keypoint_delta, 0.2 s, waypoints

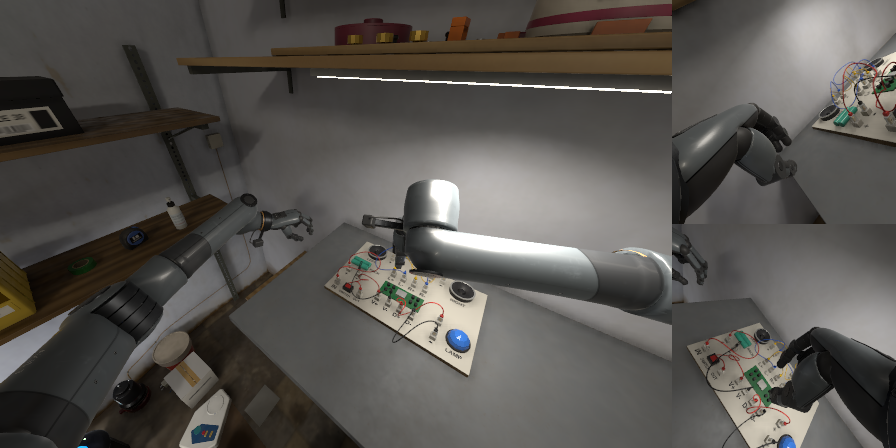R 149 370 382, 0 100 -1, 25 1 97, 18, tips 17 23 123, 26 70 125, 6 44 75, -13 40 66. L -110 492 615, 43 87 25, -76 49 -42, 22, tips 17 -28 123, 25 -66 125, 6 -66 124, -13 -40 66. Base. Head 0 36. Camera 1473, 0 59 81, 100 0 0

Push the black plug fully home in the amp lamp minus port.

R504502498498501508497500498t500505500i500495500m500500500r500500501 L500500500503498502497502498t500499499i500499500m500500500r500500500 B500500500
